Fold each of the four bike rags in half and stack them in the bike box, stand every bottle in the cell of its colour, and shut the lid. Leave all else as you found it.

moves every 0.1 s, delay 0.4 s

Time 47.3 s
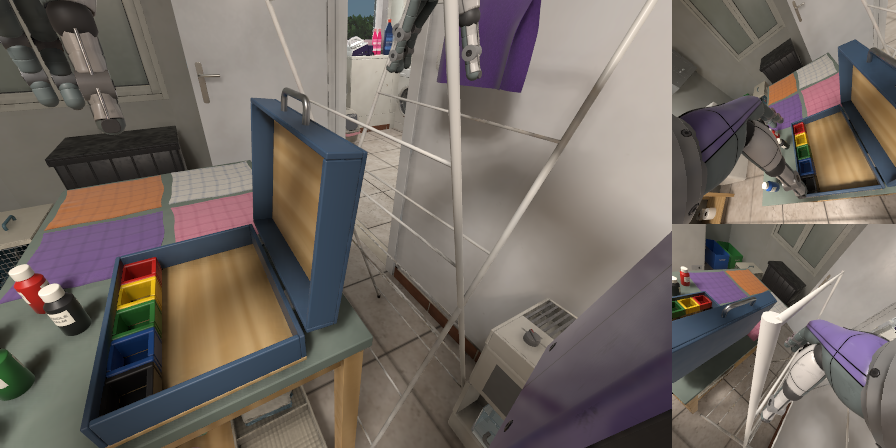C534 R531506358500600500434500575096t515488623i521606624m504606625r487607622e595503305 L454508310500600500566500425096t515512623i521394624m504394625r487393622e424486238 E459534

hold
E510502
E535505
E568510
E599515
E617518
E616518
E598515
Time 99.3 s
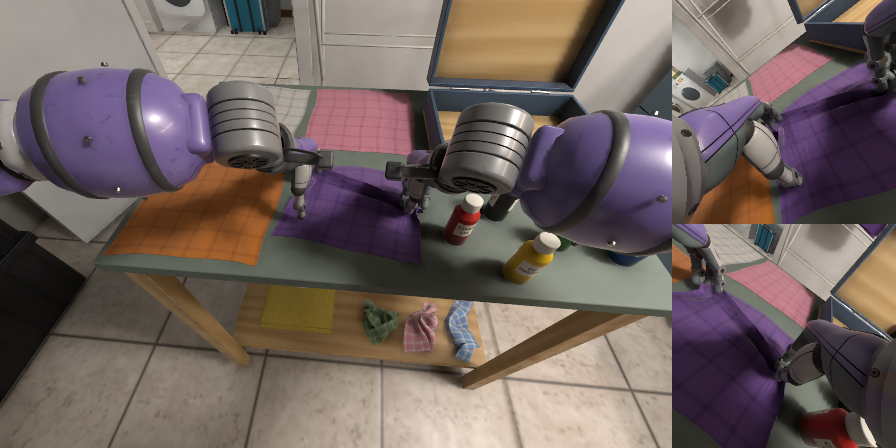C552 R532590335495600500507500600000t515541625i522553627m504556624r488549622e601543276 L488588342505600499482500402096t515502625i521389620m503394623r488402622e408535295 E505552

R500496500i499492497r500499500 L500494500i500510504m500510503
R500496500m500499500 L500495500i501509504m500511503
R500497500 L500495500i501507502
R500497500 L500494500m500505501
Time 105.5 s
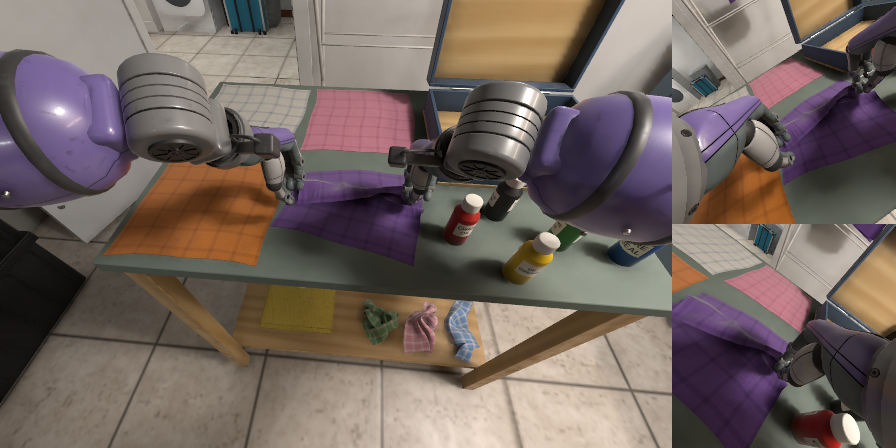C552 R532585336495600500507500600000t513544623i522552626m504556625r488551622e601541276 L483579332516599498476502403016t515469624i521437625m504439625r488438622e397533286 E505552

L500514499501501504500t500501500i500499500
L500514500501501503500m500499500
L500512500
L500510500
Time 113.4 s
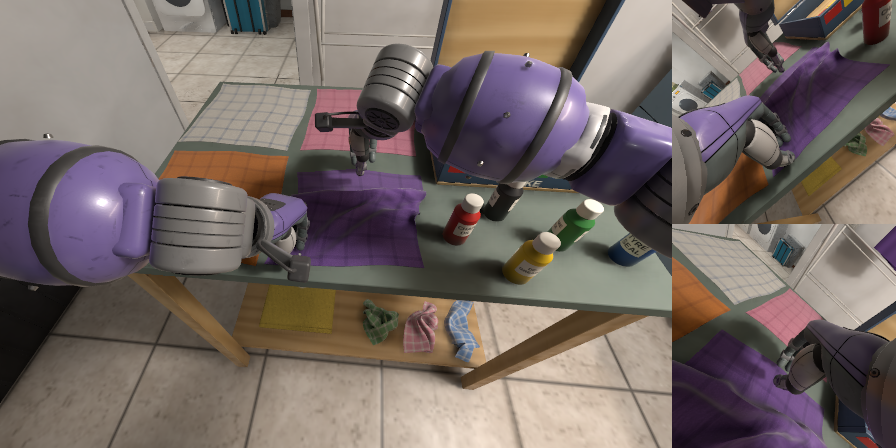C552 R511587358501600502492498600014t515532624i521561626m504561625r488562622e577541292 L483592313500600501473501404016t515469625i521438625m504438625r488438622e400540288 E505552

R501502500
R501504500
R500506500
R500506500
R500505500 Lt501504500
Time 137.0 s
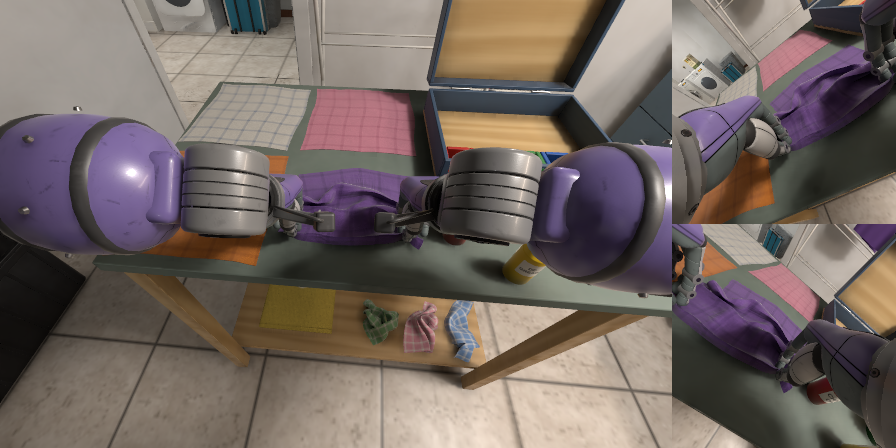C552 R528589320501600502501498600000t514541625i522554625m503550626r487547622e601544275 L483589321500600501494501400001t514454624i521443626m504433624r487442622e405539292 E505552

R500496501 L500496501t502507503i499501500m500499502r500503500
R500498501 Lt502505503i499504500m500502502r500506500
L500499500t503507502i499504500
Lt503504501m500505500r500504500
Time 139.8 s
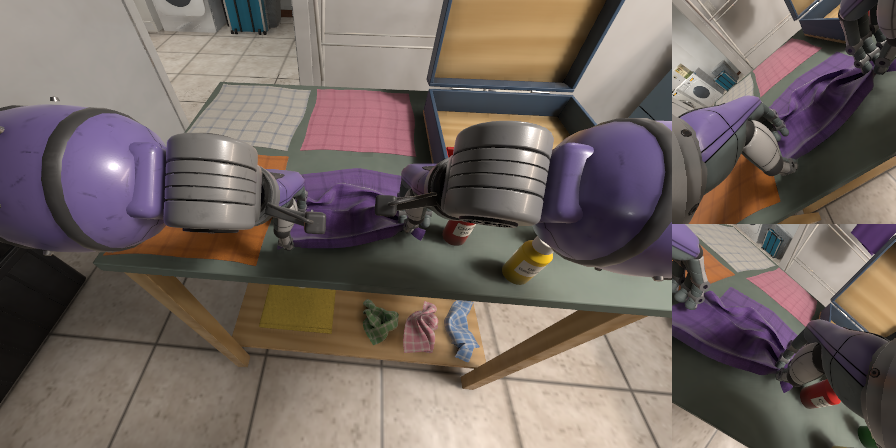C552 R528585321500600502501498600000t514541625i522554625m503550626r487547622e601541276 L483587320500600502485502401040t515481625i521426625m504426625r487426622e403537291 E505552

L500507500
L500506499
hold
hold
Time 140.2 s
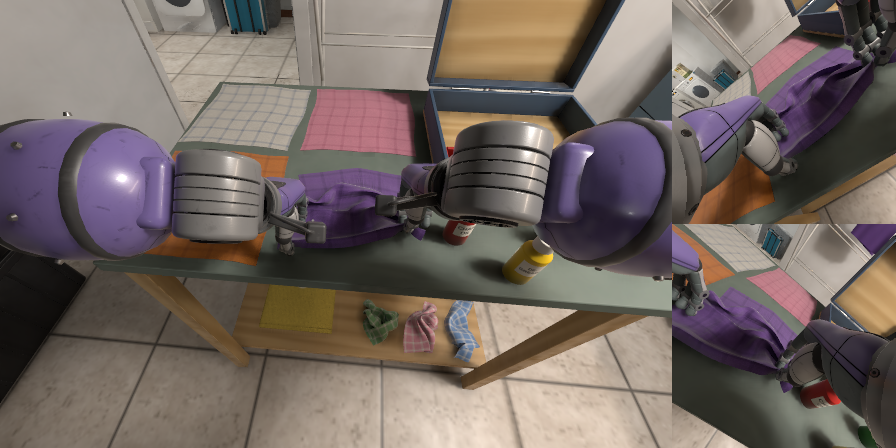C552 R528585321500600502501498600000t514541625i522554625m503550626r487547622e601541276 L483591320500600502485502401040t515481625i521426625m504426625r487426622e403539290 E505552

R500500500
hold
Lt500496500i500503500m500503500r500503500
Lt500493500i500505500m500505500r500506500
Li500505500
Lt500493500i500505500m500505500r500506500
Lt500493499i500505500m500505500r500506500
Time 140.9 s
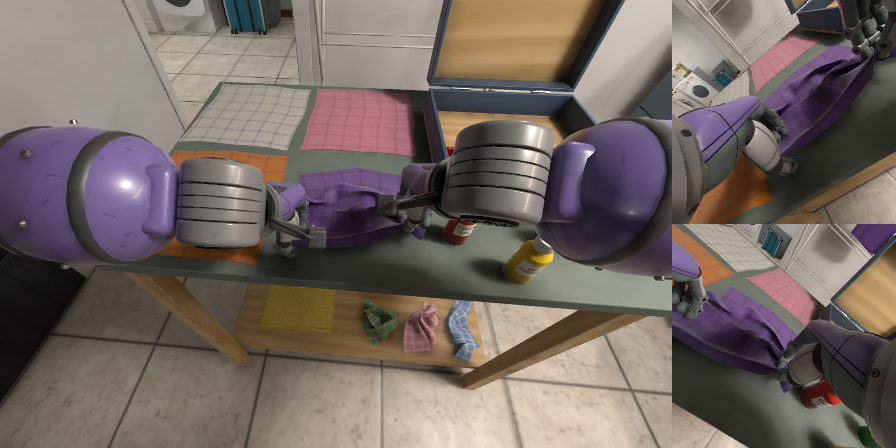C552 R528585321500600502501498600000t514541625i522554625m503550626r487547622e601541276 L483592320500600501485502401040t515480625i521426625m504426625r487426622e403540290 E505552

Lt500493499i500505500m500505500r500506500
Lt500493499i500505500m500505500r500506500
Lt500495500i500505500m500505500r500506500
Li500506500m500505500r500506500
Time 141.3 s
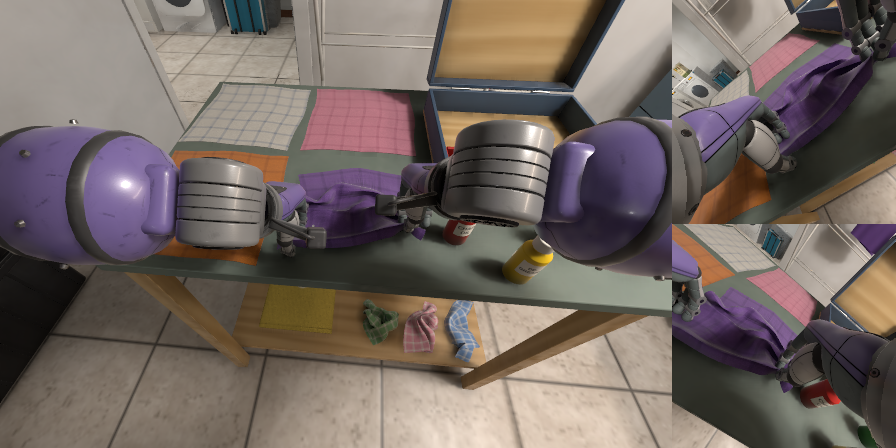C552 R528584321500600502501498600000t514541625i522554625m503550626r487547622e601541276 L483592319500600501485501401030t515477625i521432625m504432625r487433622e403540290 E505552

Lt500497500i500506500m500506500r500506500
Lt500496500i500506500m500506500r500506500
Lt500495500i500506500m500506499r500506499
Lt500495500i500506500m500502499r500506499
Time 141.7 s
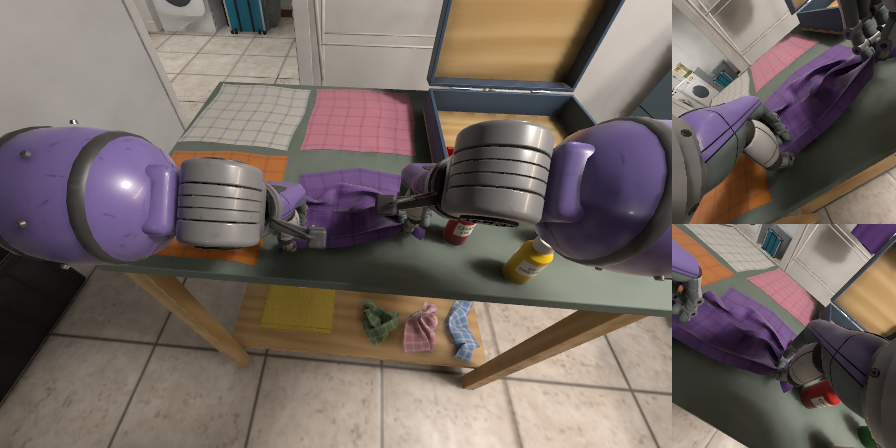C552 R528585321500600502501498600000t514541625i522554625m503550626r487547622e601541276 L483592320500600502485502401017t515469624i521438626m504436626r487440622e403540290 E505552

Lt500495500i500506499r500506500
Lt500495500i500507499
L500501500t500494500i499508498
Lt500493500i499503499
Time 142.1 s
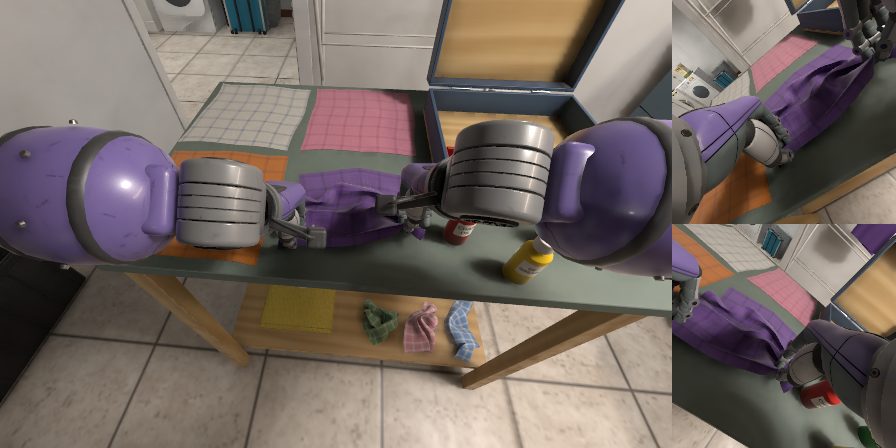C552 R528585321500600502501498600000t514541625i522554625m503550626r487547622e601541276 L483592320500600502485502401006t515465624i521445626m504441626r487448622e403540290 E505552

Lt500492498i499506498m500502500r500499500
Lt501485495i499509497m500505499r500500499
Lt502478491i499513495m500507498
Lr500501500
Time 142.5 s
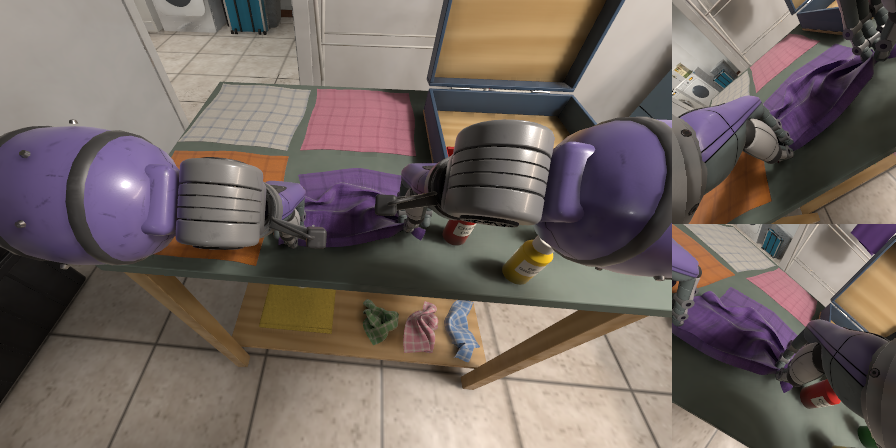C552 R528584321500600502501498600000t514541625i522554625m503550626r487547622e601541276 L483592320500600502485502401003t515462626i522448626m504441625r487453622e403540290 E505552

Li498513495
Lt502478492
hold
hold
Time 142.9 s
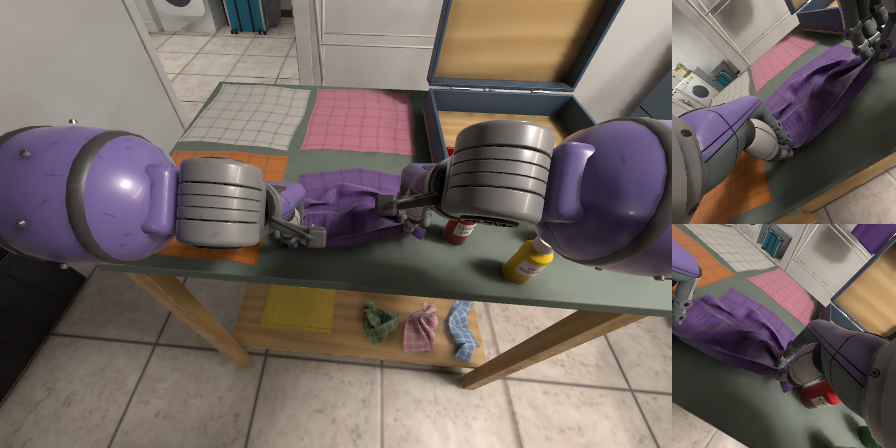C552 R528585321500600502501498600000t514541625i522554625m503550626r487547622e601541276 L483592320500600502485502401000t515462625i522449626m504444625r487452621e403539290 E505552

L500499501
L500497502
L500494503
L500491503
L500489503
L500489503
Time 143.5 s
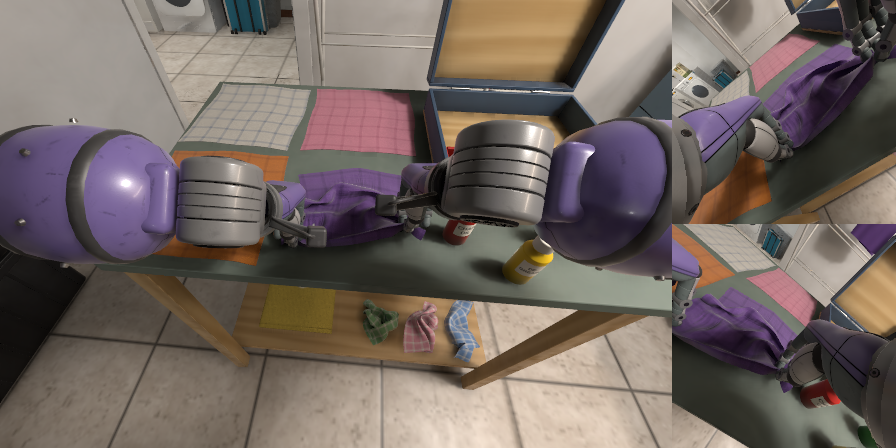C552 R528585321500600502501498600000t514541625i522554625m503550626r487547622e601541276 L483592320500600501485501401000t514462625i521449626m503445625r487453622e403539290 E505552

L500490503
L500492503
L500493503
L500495502
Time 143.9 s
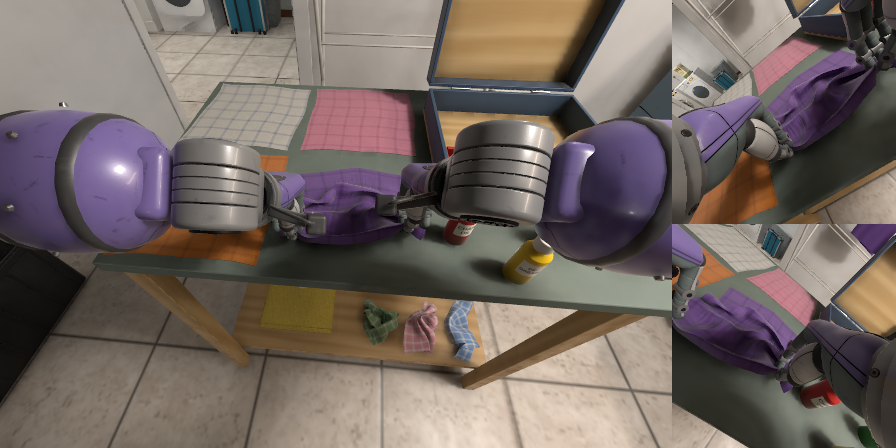C552 R528584321500600502501498600000t514541625i522554625m503550626r487547622e601541276 L483588321500600502485502401000t514462625i521449626m503445625r487453622e403538291 E505552

hold
hold
hold
R500495503501500500500 L501495503501500500500
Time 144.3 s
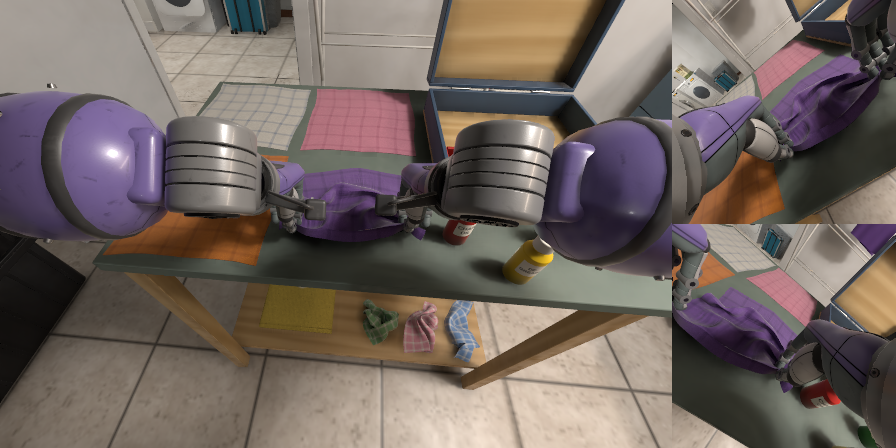C552 R528584321500600502501498600000t514541625i522554625m503550626r487547622e601541276 L483585322500600502485502401000t514462625i521449626m503445625r487453622e403536291 E505552

R501489506 L501489507
R502482510501500500500 L501483512501500500500e502488503
R502478513502501500500 L501479515501500500500e501486503
R502475515 L501476517502500500500e502487503
R502473515502501500500 L501474518502500499500e501487502
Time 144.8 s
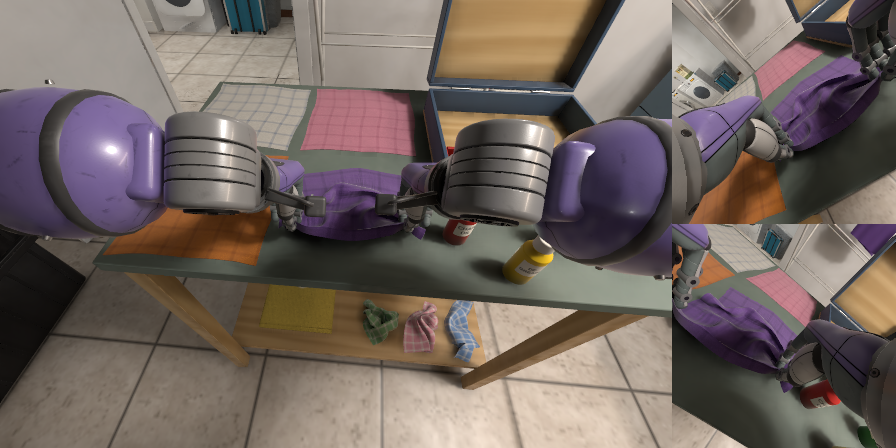C552 R528584322500600502501498600000t514541625i522554625m503550626r487547622e601541276 L483584323500600502485502401000t514462625i521449626m503445625r487453622e403535291 E505552

R502472516502501500500 L501473519502500499500
R502472516502501500500 L501473519502500500500
R502472515502501500500 L502473518502500500500
R502472515502501500500 L502472516502500500500
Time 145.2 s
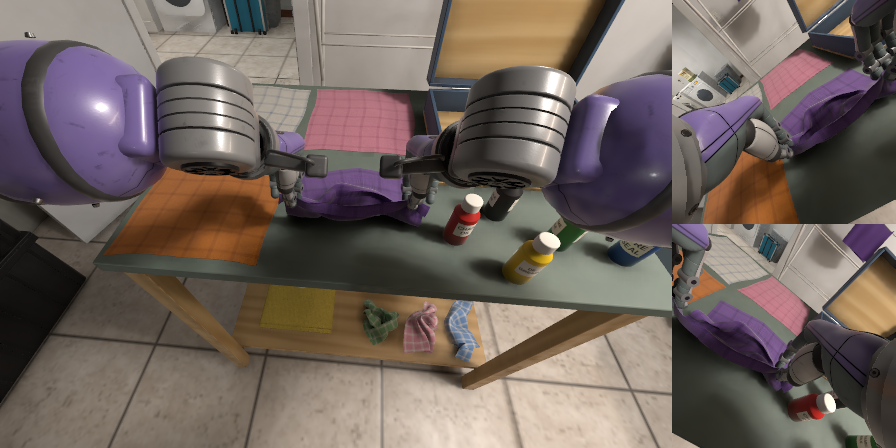C552 R529575327500600504502496600000t514541625i522554625m503550626r487547622e601536278 L484575329500600504485504401000t514462625i521449626m503445625r487453622e404531293 E505552

R502471514503501500500 L501471515503500500500
R502471512e496484504 L500471515503500500500
R501469511503500500500e497482503 L501470513503500499500
R501469511503500500500 L501469512
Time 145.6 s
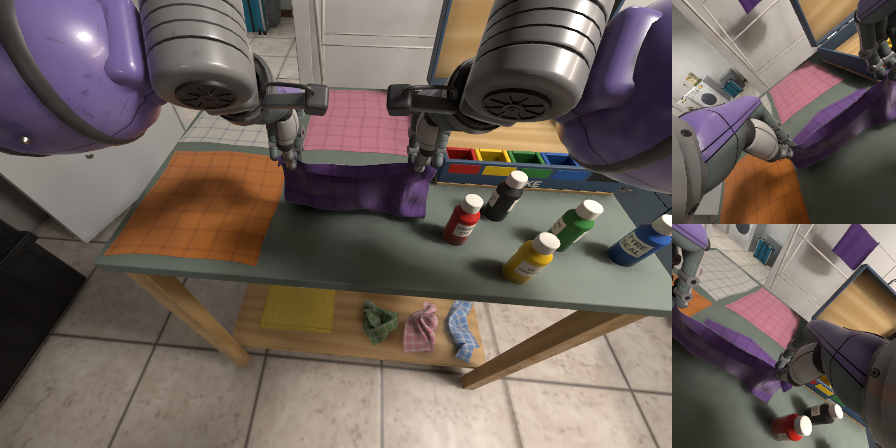C552 R530563334500600507503493600000t514541625i522554625m503550626r487547622e599531280 L484564337501600507485507401000t514462625i521449626m503445625r487453622e406525294 E505552

R501470511503500500500 L501469511502500500500e505484502
R501471510 L501470510503500500500e505483502
R501470510502500500500 L501470510
R501469511503500500500 L501469511503500499500
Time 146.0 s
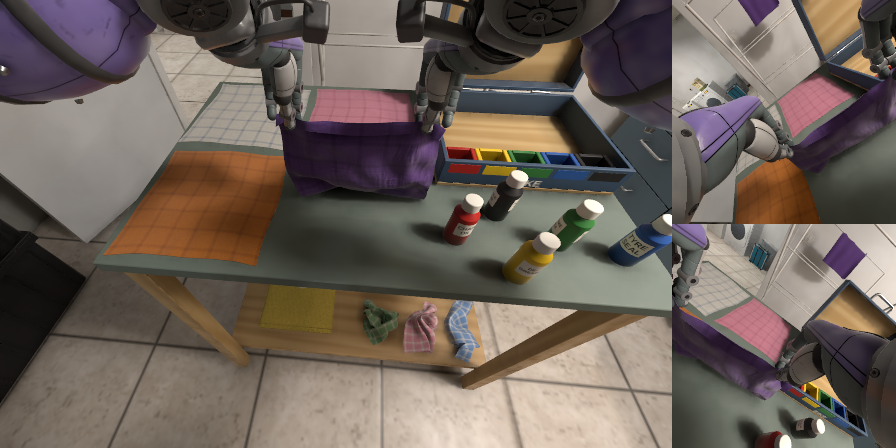C552 R530550339501599511504489599000t514541625i522554625m503550626r487547622e597524282 L485551343502599510485511402000t514462625i521449626m503445625r487453622e408520295 E505552

R501471510 L501470511
R501470510502500500500 L501469510503500500500
R501470510503500500500 L501469510503500500500
R500469510503500500500 L501469511503500500500
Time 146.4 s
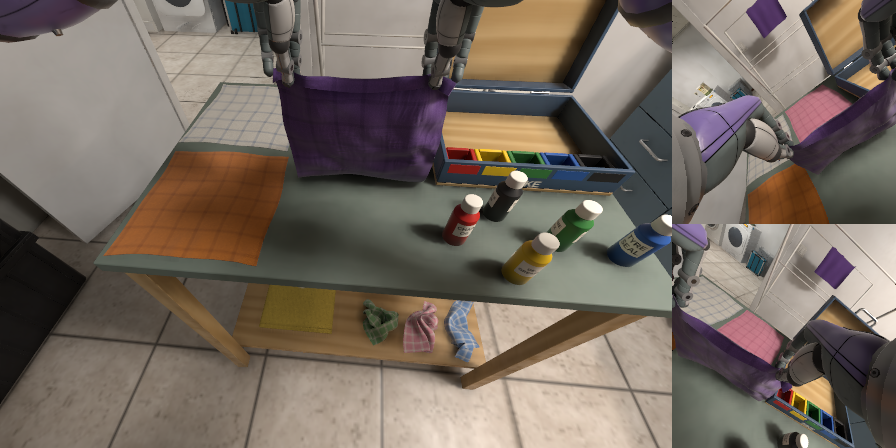C552 R531537344500599514504486599000t514541625i522554625m503550626r487547622e595518283 L485538348502599513485514402000t514462625i521449626m503445625r487453622e410514296 E505552

R501473509503500499500 L500473510e508485500
R501477508e493486501 L501477508502500499500
R501482506502500500500e495488500 L500482506
R500487504 L500487504
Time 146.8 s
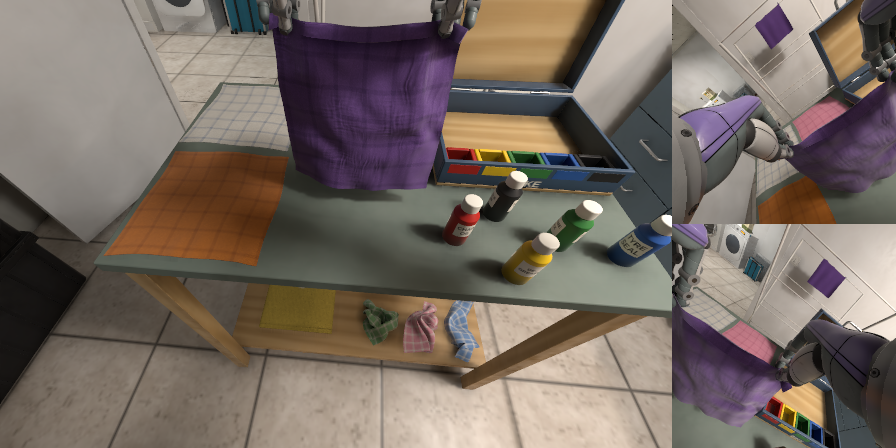C552 R531524349500598517504483598000t514541625i522554625m503550626r487547622e592513285 L486525353502598517485518403000t514462626i521449626m503445625r487453622e414509297 E505552

L501494502501500500500
R500498501
L500500500
R500500500
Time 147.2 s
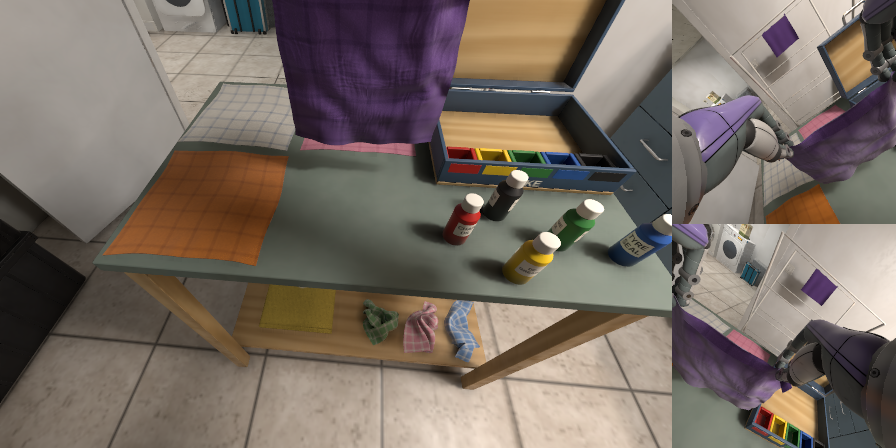C552 R532513352501598520504480598000t514541625i522554625m503550626r487547622e589506285 L486514357503598520485520403000t514462626i521449626m503445625r487453622e417503297 E505552

hold
hold
hold
hold
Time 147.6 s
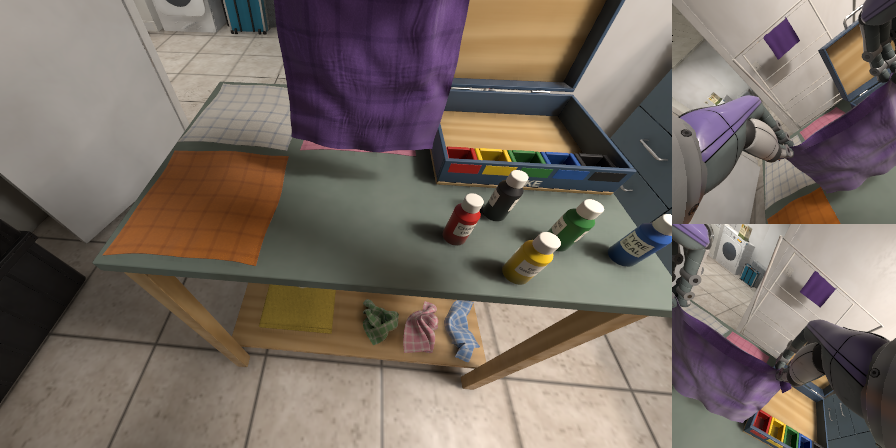C552 R532512352501598521503479598000t514541625i522554625m503550626r487547622e588506285 L486512357503598520485521403000t514462626i521449626m503445625r487453622e417502297 E505552

hold
hold
hold
hold
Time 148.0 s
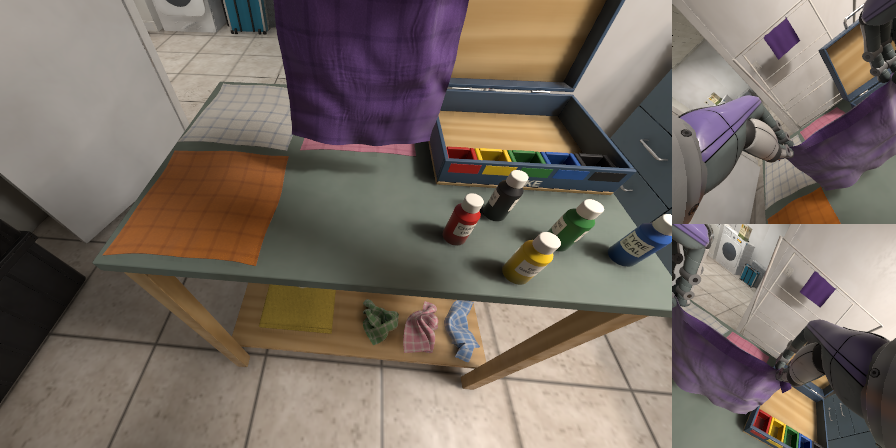C552 R532512352501598521503479598000t514541625i522554625m503550626r487547622e588506285 L486512357503598521485521403000t514462626i521449626m503445625r487453622e417503297 E505552

hold
hold
hold
R500496499 L499496499
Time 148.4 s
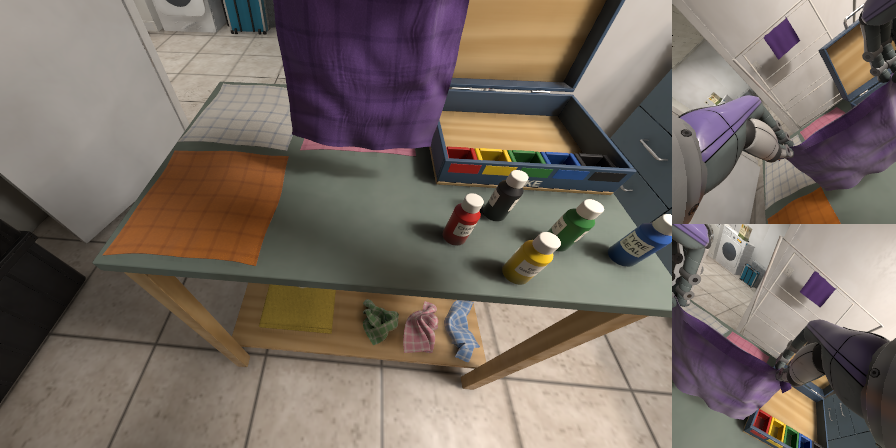C552 R532512352501598521503479598000t514541625i522554625m503550626r487547622e588506285 L486512357503598521485521403000t514462626i521449626m503445625r487453622e417503297 E505552

R501492499 L499491498
R501489498500501500500 L499489498500499500500
R501490498 L499490498
L500493499
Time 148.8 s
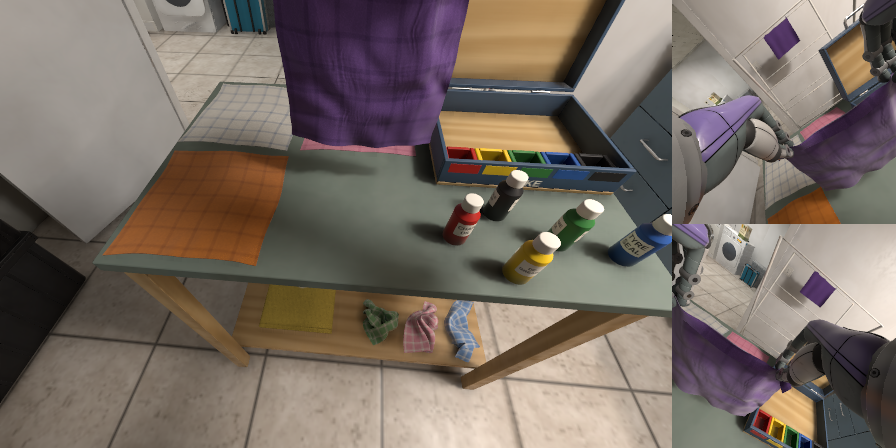C552 R532512352501598521504479598000t514541625i522554625m503550626r487547622e588506285 L486512357503598521485521403000t514462626i521449626m503445625r487453622e417503297 E505552

R500498500
R500500500 L500500500
hold
hold
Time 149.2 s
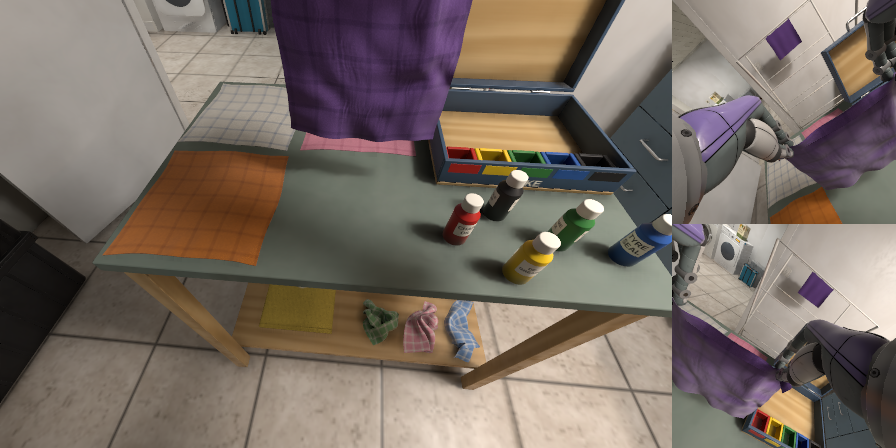C552 R532508352501598521504479598000t514541625i522554625m503550626r487547622e587504285 L486508356503598520486521403000t514462626i521449626m503445625r487453622e418501297 E505552

hold
B500499500
B502496500
B503492500
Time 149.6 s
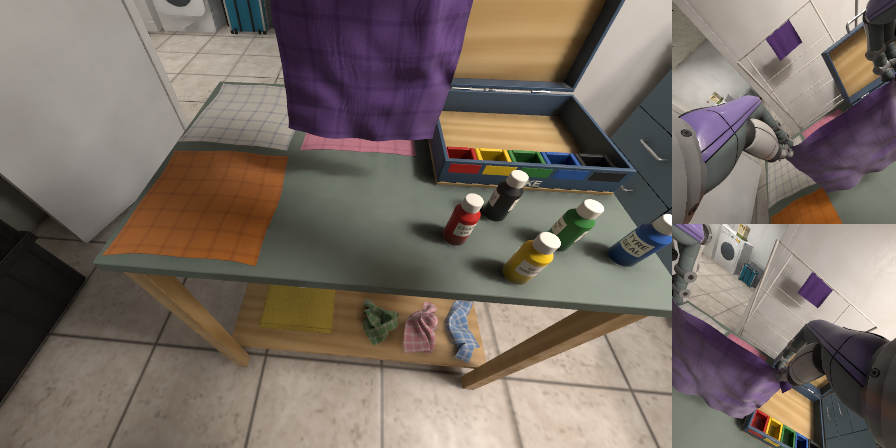C552 R532508352501598521504479598000t514541625i522554625m503550626r487547622e587504285 L486508356503598521486521403000t514462626i521449626m503445625r487453622e418500297 E505552

B505487500
B506483500
B508480500
B509477499
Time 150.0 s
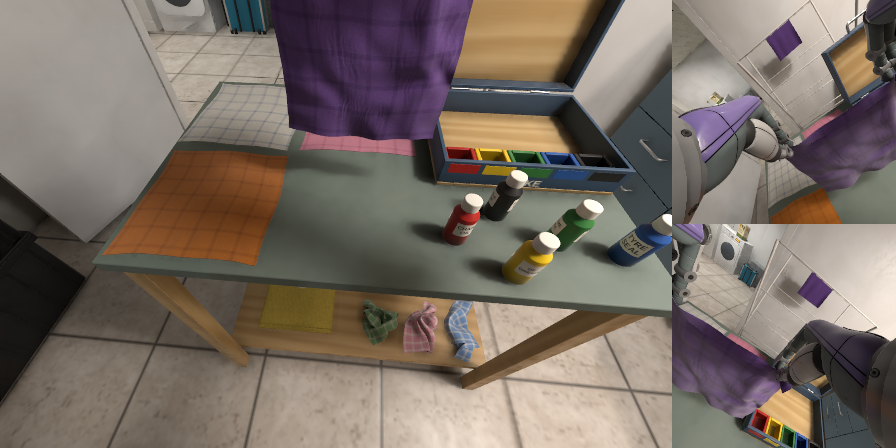C552 R532508352501598521504479598000t514541625i522554625m503550626r487547622e588504285 L486508356503598521486521403000t514462626i521449626m503445625r487453622e419500297 E505552

B510474499
B511471500
B512469500
B513466499
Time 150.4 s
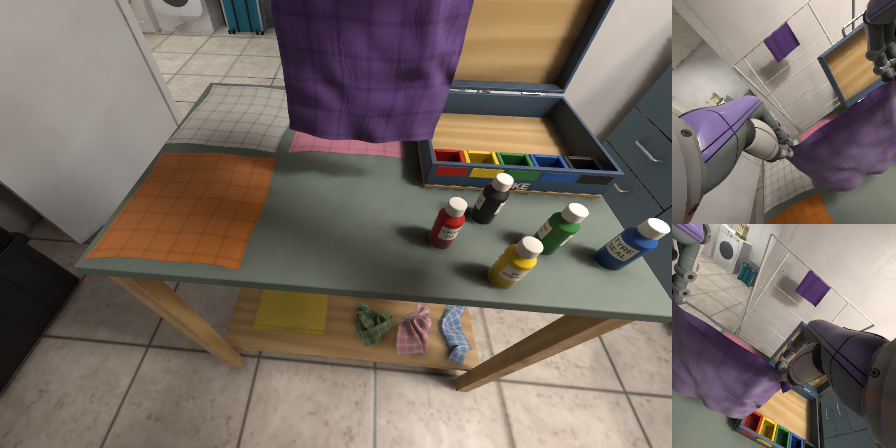C552 R532508352501598521504479598000t514541625i522554625m503550626r487547622e588504285 L486508356503598521486521403000t514462626i521449626m503445625r487453622e418500297 E505552

B513464499
B514463500
B515462500
B515461499
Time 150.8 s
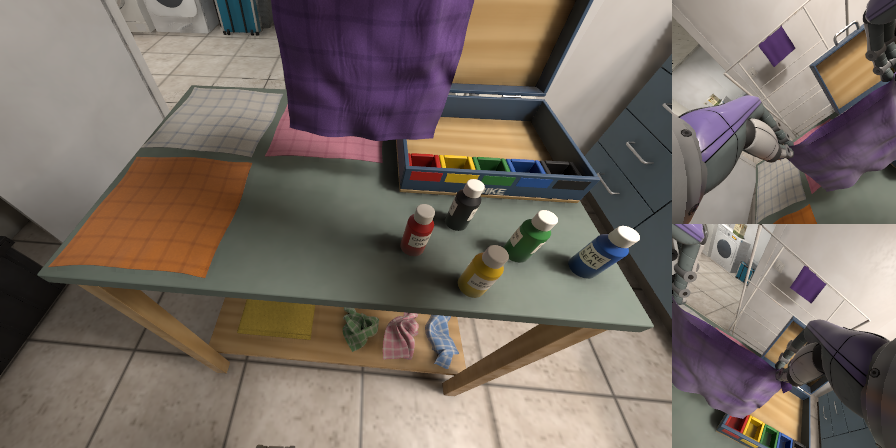C552 R532508352501598521504479598000t514541625i522554625m503550626r487547622e588504285 L486508356503598521486521403000t514462626i521449626m503445625r487453622e418500297 E505552

B515461499
B514462500
B514462500
B514464499
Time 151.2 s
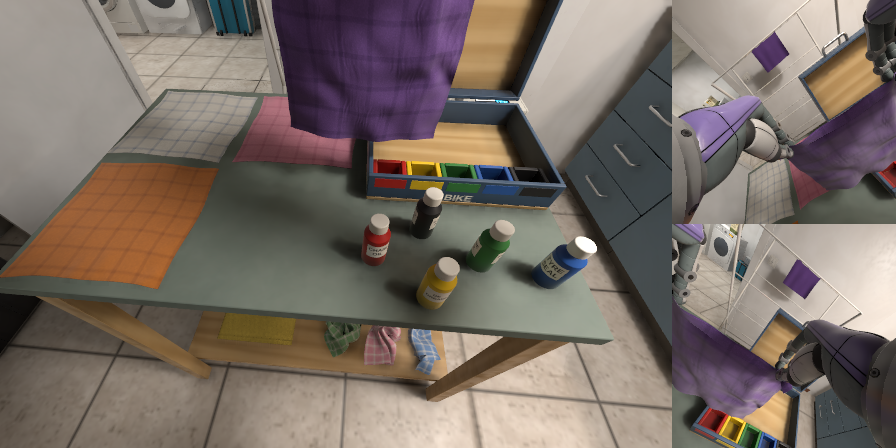C552 R532508352501598521504479598000t514541625i522554625m503550626r487547622e588504285 L486507356503598521486521403000t514462626i521449626m503445625r487453622e418500297 E505552

B514465499
B513467500
B512468500
B510472499
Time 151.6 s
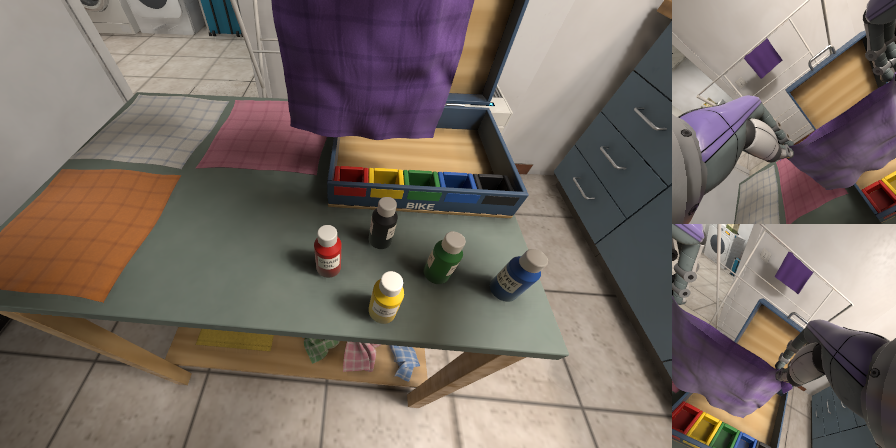C552 R532508352501598521504479598000t514541625i522554625m503550626r487547622e587504285 L486508356503598521486521403000t514462626i521449626m503445625r487453622e418500297 E505552

B509474499
B509477500
B508481500
B506485500
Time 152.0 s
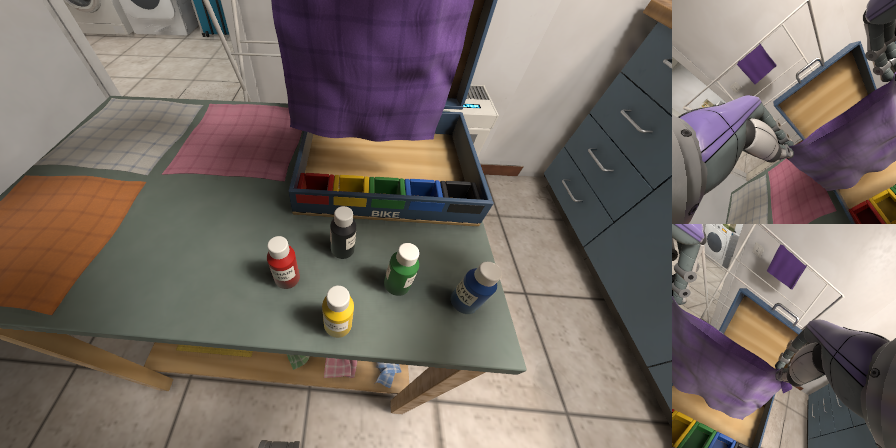C552 R532508352501598521504479598000t514541625i522554625m503550626r487547622e587504285 L486508356503598520486521403000t514462626i521449626m503445625r487453622e418500297 E505552

B504489500
B503492500
hold
hold
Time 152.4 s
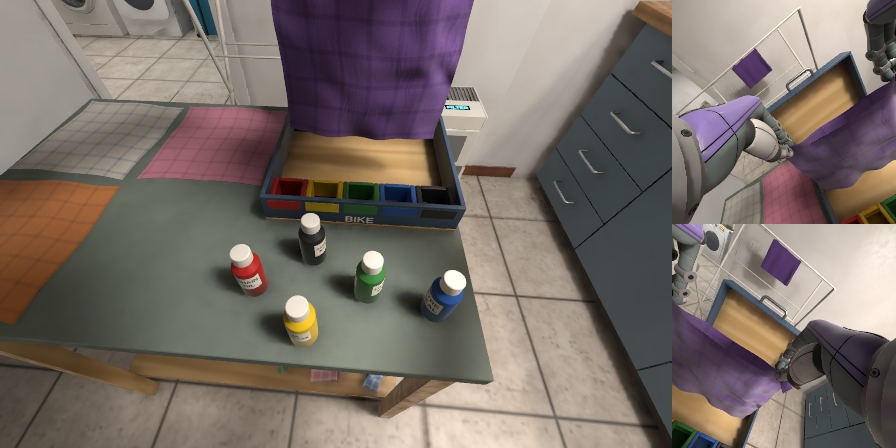C552 R532508352501598521504479598000t514541625i522554625m503550626r487547622e587504285 L486508356503598521486521403000t514462626i521449626m503445625r487453622e418500297 E505552

hold
hold
hold
hold
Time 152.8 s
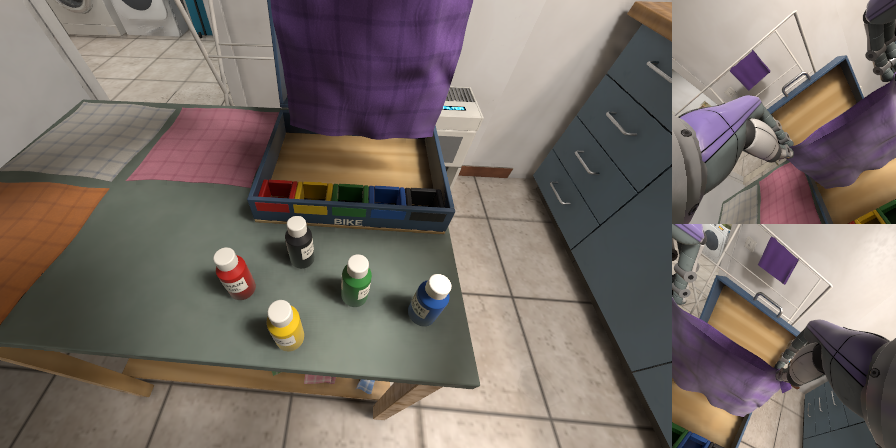C552 R532508352501598521504479598000t514541625i522554625m503550626r487547622e587504285 L486508356503598521486521403000t514462626i521449626m503445625r487453622e418500297 E505552

hold
hold
hold
hold
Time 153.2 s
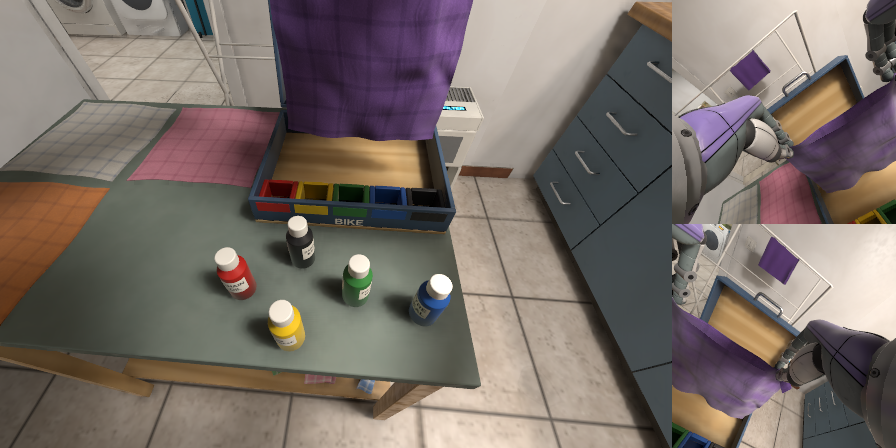C552 R532508352501598521504479598000t514541625i522554625m503550626r487547622e587504285 L486508356503598521486521403000t514462626i521449626m503445625r487453622e418500297 E505552

hold
hold
hold
hold
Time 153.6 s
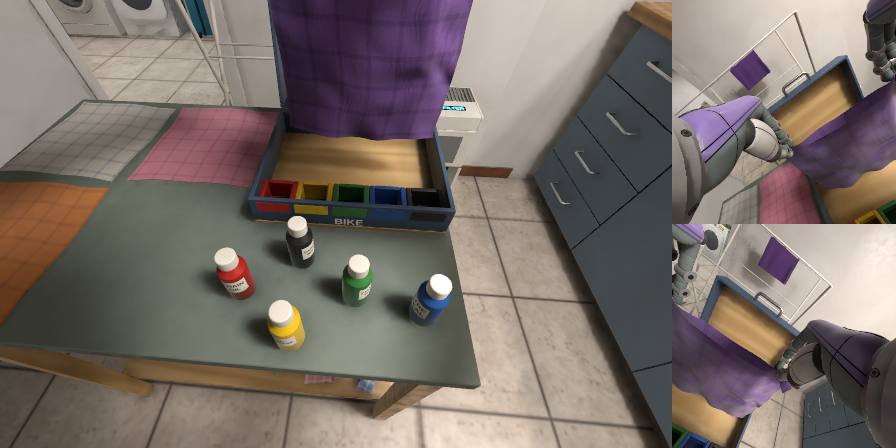C552 R532508352501598521504479598000t514541625i522554625m503550626r487547622e587504285 L486508356503598521486521403000t514462626i521449626m503445625r487453622e418500297 E505552

hold
R499504499 L499504499
R499508497 L499508497
R499513495 L499513495
R498516494499500500500 L498517494499500500500
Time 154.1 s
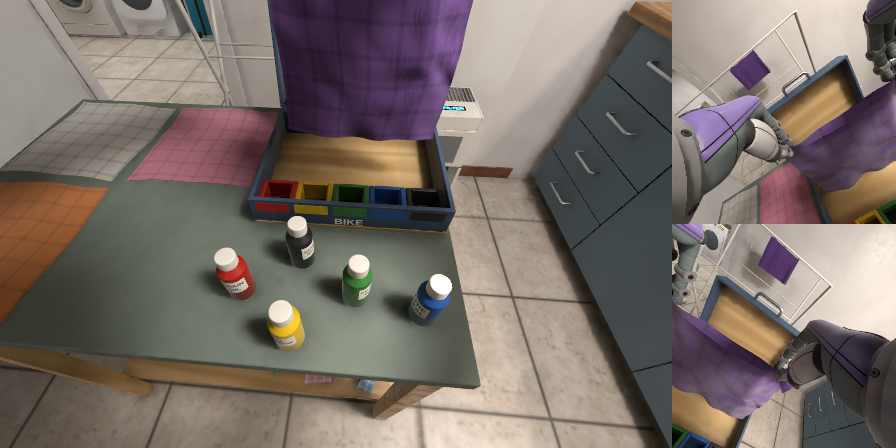C552 R532508352501598521504479598000t514541625i522554625m503550626r487547622e587504285 L486508356503598521486521403000t514462626i521449626m503445625r487453622e418500297 E505552

R498519494499499500500 L498519493
R497521494 L498520493499500500500
R498521493499500500500 L498521493
R498521493 L498521493499500501500
